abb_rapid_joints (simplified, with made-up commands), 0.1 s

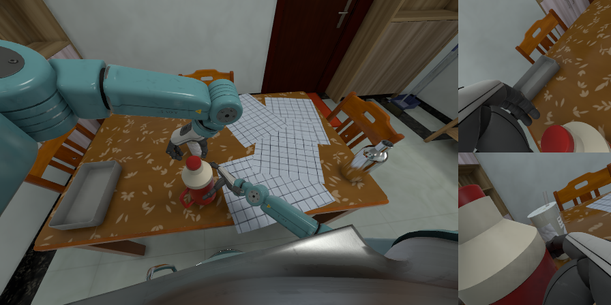R joints 5 17 -37 93 -120 13 -150, 418 20 127, 9 94 -33, 100 -10 0, 96, tips 15 -24 116, 21 118 116, 4 119 118. L joints 104 -2 -107 89 -89 109 -16, 419 32 303, 0 0 -100, -24 -97 0, 57, tips 15 -11 124, 21 -82 125, 4 -83 125. Torso joints 389. Base. Head -13 52. Camera 116 -17 679, 60 -14 -79, -22 -97 0
T_ROB_R: MoveAbsJ [4.7,17.4,-36.8,93.4,-119.6,12.9,-149.9], v10, fine, tool0;
T_ROB_R: g_MoveTo 96.0;
T_ROB_R: Set_thumb [15.1,-24.0,116.5];
T_ROB_R: Set_index [21.1,118.0,116.4];
T_ROB_R: Set_middle [4.0,118.8,117.9];
T_ROB_L: MoveAbsJ [104.1,-2.4,-107.0,88.8,-89.2,108.9,-15.8], v10, fine, tool0;
T_ROB_L: g_MoveTo 56.7;
T_ROB_L: Set_thumb [15.1,-11.1,124.4];
T_ROB_L: Set_index [21.2,-82.3,125.1];
T_ROB_L: Set_middle [3.9,-83.2,125.1];
Set_torso [389.4];
Set_base [0.0,0.0,0.0];
Set_head [-12.9,52.1];

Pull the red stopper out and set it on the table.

T_ROB_R: MoveAbsJ [5.3,14.8,-37.3,91.0,-121.2,12.5,-150.1], v150, fine, tool0;
T_ROB_R: Set_thumb [15.1,-24.3,116.3];
T_ROB_R: Set_index [21.1,117.9,116.1];
T_ROB_R: Set_middle [3.9,118.7,117.2];
T_ROB_L: MoveAbsJ [104.0,-2.4,-107.0,88.8,-89.2,108.9,-15.8], v10, fine, tool0;
T_ROB_L: g_MoveTo 57.1;
T_ROB_L: Set_thumb [15.2,-10.7,124.4];
T_ROB_L: Set_index [21.2,-82.5,125.1];
Set_base [0.0,0.1,0.0];
